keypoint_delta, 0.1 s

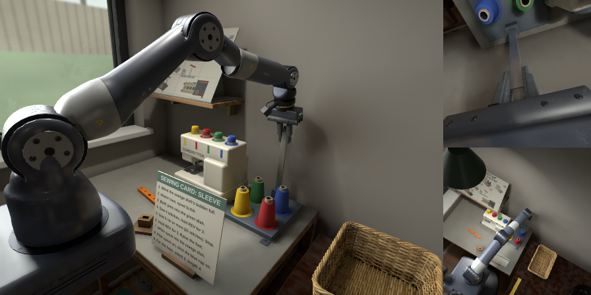R 237 259 850, 17 97 20, -77 1 63, 20. Base. Camera 520, 1 33 94, 100 -4 0

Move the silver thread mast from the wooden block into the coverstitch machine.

R500506500494499505505499496 B500500500
